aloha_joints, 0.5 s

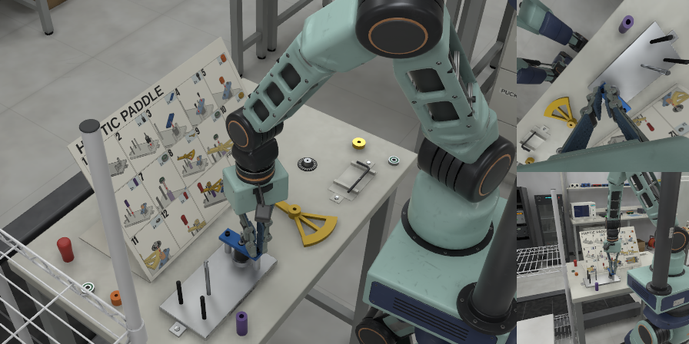R joints -71 27 -53 137 42 33 19, 321 128 82, -1 0 -100, 57 82 -1, 8. Torso joints 378. Base. Camera -88 796 1008, 38 -62 -69, -86 -52 0
[-1.238, 0.475, -0.918, 2.398, 0.732, 0.576, 0.340, 0.06, 0.378, 0.000, 0.000, 0.000]

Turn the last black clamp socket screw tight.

[-1.427, 0.644, -1.158, 2.402, 0.980, 0.715, 1.247, 0.00, 0.379, 0.000, 0.000, 0.000]
